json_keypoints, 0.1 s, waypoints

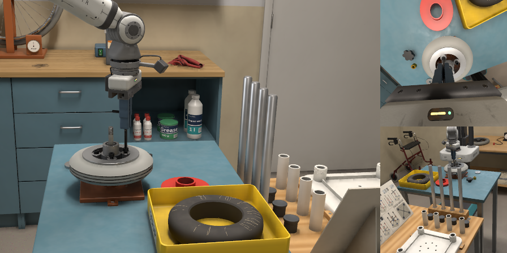R 582 235 169, 0 0 -100, -36 -93 0, 5. Base. Camera 511 -932 534, 18 94 -30, 98 -18 4
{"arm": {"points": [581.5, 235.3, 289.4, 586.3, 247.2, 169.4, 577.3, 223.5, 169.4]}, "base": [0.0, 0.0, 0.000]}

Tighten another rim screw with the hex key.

{"arm": {"points": [581.4, 235.0, 285.0, 585.5, 244.6, 165.1, 578.1, 226.0, 165.0]}, "base": [0.3, 0.0, 0.000]}
